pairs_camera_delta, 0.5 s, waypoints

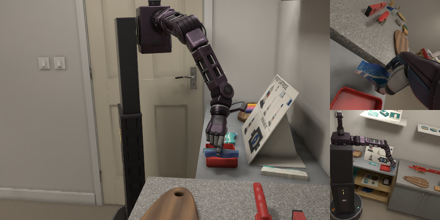R 184 135 1021, 1 97 25, -32 25 -91, 25, tips 12 13 104, 12 63 105, 6 38 53, -9 35 47, -18 35 43. Base. Camera 1330, -3 -97 -26

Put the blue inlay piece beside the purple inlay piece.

position x=+10 y=-74 z=+30 rotation rx=-1.0 ry=-21.7 rz=-2.5 grip=-15 thumb thumb_x=+2 thumb_y=+15 thumb_z=-2 index index_x=+2 index_y=-13 index_z=-2 middle middle_x=+0 middle_y=+0 middle_z=+0 ring ring_x=+0 ring_y=+0 ring_z=+0 little little_x=+0 little_y=+0 little_z=+0 | base forward=+0 left=+0 turn_left=+0.0
